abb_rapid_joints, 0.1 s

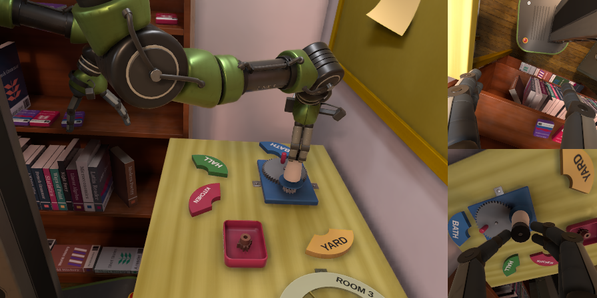R joints -14 14 75 32 -64 124, 564 -47 933, -1 -1 -100, -46 -89 2, 31, tips 0 -27 145, 12 21 145, -12 22 146. L joints 0 -46 121 0 -109 0, 107 221 913, 10 0 -100, -100 0 -10, 126, tips 0 75 145, 12 -74 147, -12 -74 147. Torso joints 815. Camera 174 -643 1339, 28 81 -51, 96 -29 7
T_ROB_R: MoveAbsJ [-14.1,13.6,75.4,31.5,-64.4,123.9], vmax, fine, tool0;
T_ROB_R: g_MoveTo 31.3;
T_ROB_R: Set_thumb [0.0,-26.8,144.5];
T_ROB_R: Set_index [11.5,21.0,145.3];
T_ROB_R: Set_middle [-11.5,22.2,145.6];
T_ROB_L: MoveAbsJ [0.3,-46.2,120.6,-0.1,-108.8,-0.4], vmax, fine, tool0;
T_ROB_L: g_MoveTo 126.1;
T_ROB_L: Set_thumb [0.0,75.2,145.4];
T_ROB_L: Set_index [11.5,-74.1,146.5];
T_ROB_L: Set_middle [-11.5,-74.1,146.5];
Set_torso [815.0];

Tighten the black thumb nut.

T_ROB_R: MoveAbsJ [-12.0,21.1,64.7,39.9,-85.5,88.7], vmax, fine, tool0;
T_ROB_R: g_MoveTo 34.6;
T_ROB_R: Set_thumb [0.0,-26.1,144.5];
T_ROB_R: Set_index [11.5,25.0,145.8];
T_ROB_R: Set_middle [-11.5,25.7,146.1];
T_ROB_L: MoveAbsJ [0.4,-46.2,120.6,-0.2,-108.8,-0.5], vmax, fine, tool0;
